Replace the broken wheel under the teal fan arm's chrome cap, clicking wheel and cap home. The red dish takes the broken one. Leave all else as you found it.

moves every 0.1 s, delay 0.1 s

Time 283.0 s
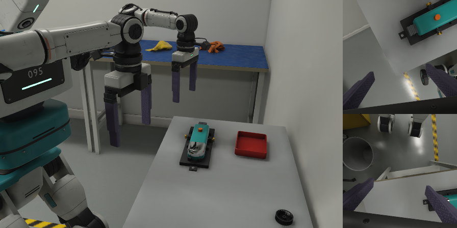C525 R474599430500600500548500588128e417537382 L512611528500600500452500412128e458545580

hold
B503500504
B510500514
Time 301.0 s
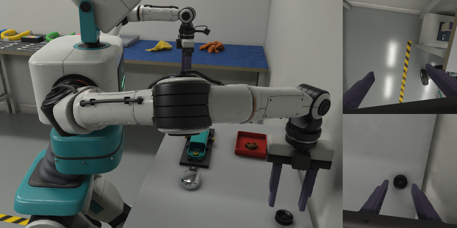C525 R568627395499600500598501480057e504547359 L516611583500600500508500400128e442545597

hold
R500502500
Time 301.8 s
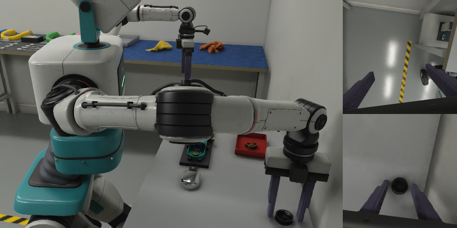C525 R569636395500600500598500480057e505551359 L515611583500600500508500400128e442545597

hold
R500499500500500500471
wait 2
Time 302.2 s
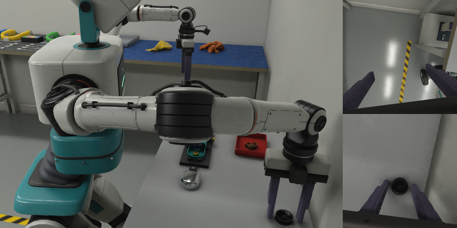C525 R569636395500600500598500480057e505551359 L515611583500600500508500400128e442545597

hold
hold
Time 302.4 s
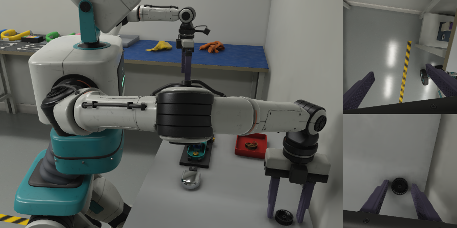C525 R569636395500600500598500480048e505551359 L515611583500600500508500400128e442545597

hold
R500498500
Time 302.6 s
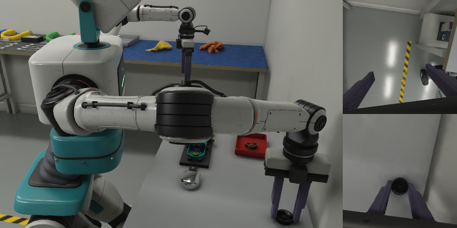C525 R569636395500600500598500480040e505551359 L515611583500600500508500400128e442545597

R500486500
R498472502
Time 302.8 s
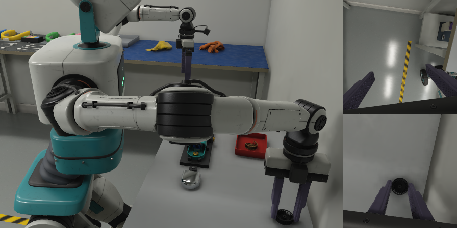C525 R569635395500600500598500480040e505551359 L515611583500600500508500400128e442545597

R492465511
R484466521e493479502
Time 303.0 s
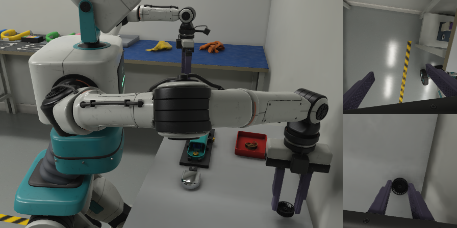C525 R568628396500600500598500480040e504549359 L515611583500600500508500400128e442545597

R476479532
R471492538
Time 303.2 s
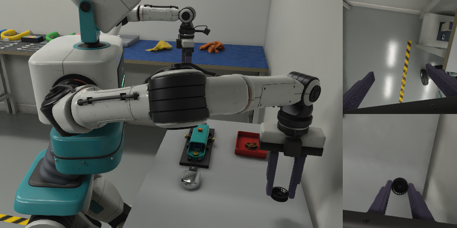C525 R564621401501600500598500480040e502544359 L515611583500600500508500400128e442545597

R469500541
R469500542
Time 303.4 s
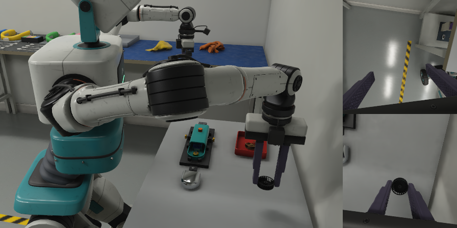C525 R557620410500600499598500480040e502541360 L515611583500600500508500400128e442545597

R469500542
R469500541e504489515
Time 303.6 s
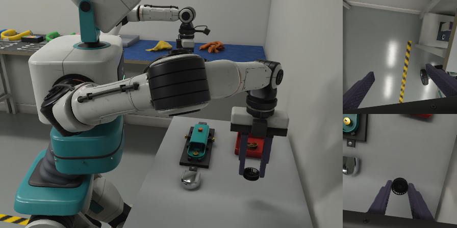C525 R550620419500600499598500480040e502540362 L515611583500600500508500400128e442545597

R468500541e505488518
R468500541e506489520
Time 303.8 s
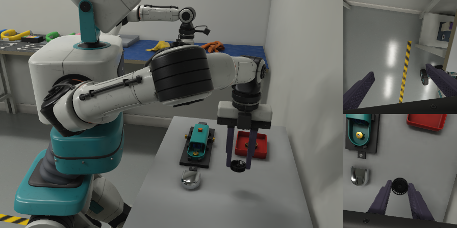C525 R543620428500600499598500480040e503537365 L515611583500600500508500400128e442545597

R469500541e507490523
R469500541e507490526
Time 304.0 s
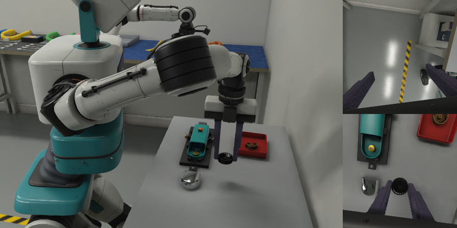C525 R536620437500600499598500480040e505535370 L515611583500600500508500400128e442545597

R469500542
R470500540
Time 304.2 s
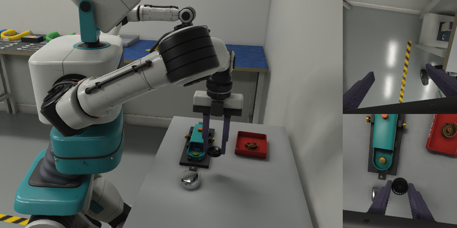C525 R529620446500600499598500480040e506532376 L515611583500600500508500400128e442545597

R475501533
R481503524
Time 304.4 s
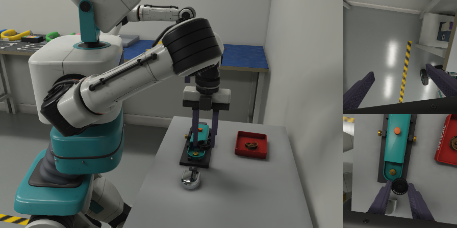C525 R523620454500600499598500480040e508530383 L515611583500600500508500400128e442545597

R490502513
hold
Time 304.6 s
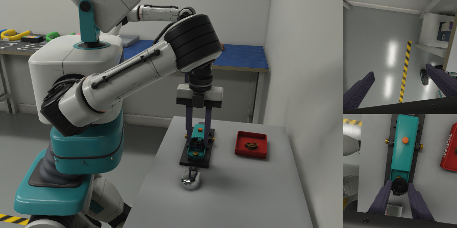C525 R519621459500600500598500480040e509530388 L515611583500600500508500400128e442545597

hold
hold
